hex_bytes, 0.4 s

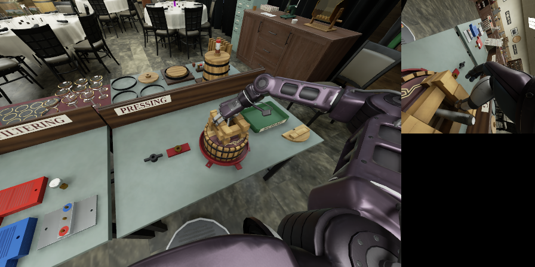R 97 413 394, -14 94 31, -92 0 -40, 55, tips 13 5 105, 20 73 106, 6 74 105, -9 34 55, -18 33 50. Base. Head -14 52. Camera 1442, 0 78 62, 100 0 0

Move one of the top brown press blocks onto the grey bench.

7F580580C8008008004FB800800800800800800800800800800800800800800800800800800800800
